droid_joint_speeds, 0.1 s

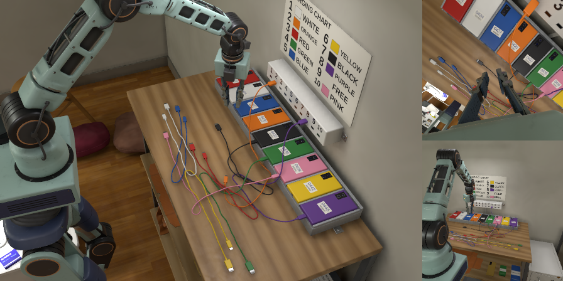R joints -14 42 0 84 6 50 -49, 601 159 166, 6 9 -99, 86 -51 0, 24. Torso joints 437. Base. Camera 240 -873 1087, 19 68 -71, 96 -28 -1

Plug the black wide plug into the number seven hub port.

[-0.15, 0.17, 0.21, 0.06, -0.05, -0.17, -0.99, 0.82, 0.001, 0.000, 0.000, 0.00]
